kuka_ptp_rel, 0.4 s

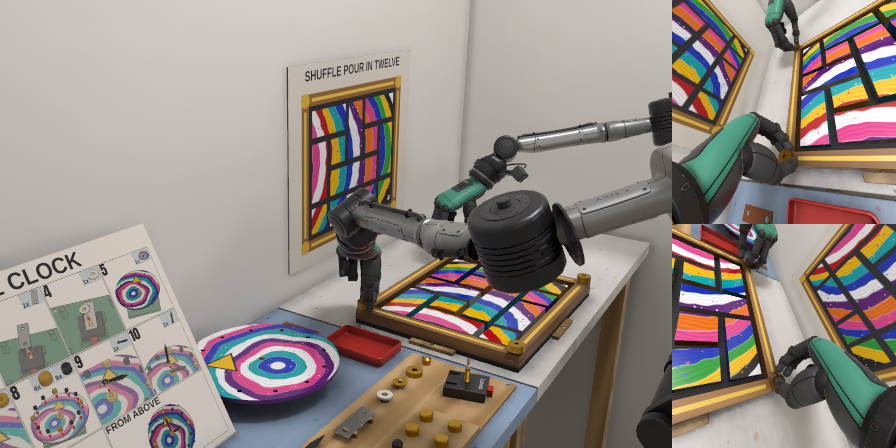R joints 70 49 -80 74 99 -42 -35, 590 -216 52, 3 3 -100, 66 75 5, 9, tips 18 40 121, 24 63 125, 7 65 125, -10 40 64, -21 39 58. L joints 66 33 -71 63 96 -53 -47, 595 120 44, 1 -3 -100, -43 90 -3, 15, tips 20 -33 124, 23 -59 124, 6 -66 126, -10 -43 56, -22 -42 51. Torso joints 301. Base. Camera 6 1138 574, 51 -80 -32, -84 -55 1

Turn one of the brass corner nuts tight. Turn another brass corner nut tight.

R: PTP_REL {A1 0.06, A2 0.41, A3 -0.10, A4 0.77, A5 -0.32, A6 0.16, A7 0.50}
R: GRIP(39.0)
R: SET_thumb({thumb_x 0.4, thumb_y -3.7, thumb_z -0.1})
R: SET_index({index_x -0.8, index_y 3.8, index_z 0.0})
R: SET_ring({ring_x 0.1, ring_y -0.3, ring_z 1.5})
L: PTP_REL {A1 -0.08, A2 0.51, A3 -0.01, A4 0.86, A5 -0.14, A6 0.14, A7 0.37}
L: GRIP(31.0)
L: SET_thumb({thumb_x -2.2, thumb_y 12.0, thumb_z -0.3})
L: SET_index({index_x 0.7, index_y -13.7, index_z 0.9})
L: SET_middle({middle_x -0.3, middle_y -6.4, middle_z -0.6})
L: SET_ring({ring_x 0.1, ring_y 0.9, ring_z 2.3})
